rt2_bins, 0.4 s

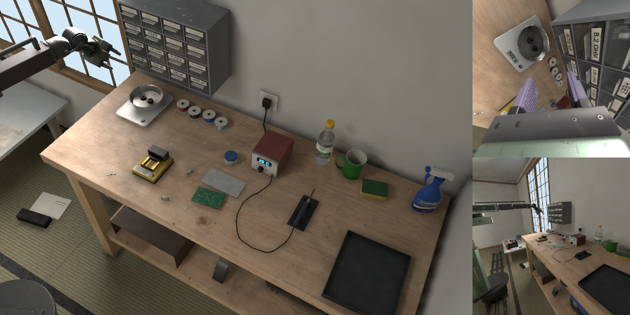R 711 -521 1199, 49 -38 -79, 62 -48 62, 52. Base. Camera -571 -1095 2186, 64 5 -76, 8 -100 0

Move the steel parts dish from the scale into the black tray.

0 128 128 107 128 128 128 115 128 128 128
